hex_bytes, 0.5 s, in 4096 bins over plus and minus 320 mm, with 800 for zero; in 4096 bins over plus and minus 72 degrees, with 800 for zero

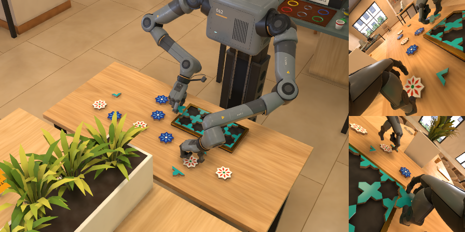R 55 1311 1491, -1 100 1, -55 0 -84, 19, tips 17 23 108, 26 71 109, 6 45 64, -14 43 56. L 106 1325 1184, 0 100 -1, 87 0 -49, 40, tips 17 -8 116, 27 -84 118, 6 -44 75, -13 -40 66. Base. Camera 1364, 2 67 74, 100 -3 0

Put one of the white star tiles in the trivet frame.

B4E7CE8347F97F8505F668008008008008008008008008008008008007FF7FC804800800800971800800800800800800800800800800800800800800800
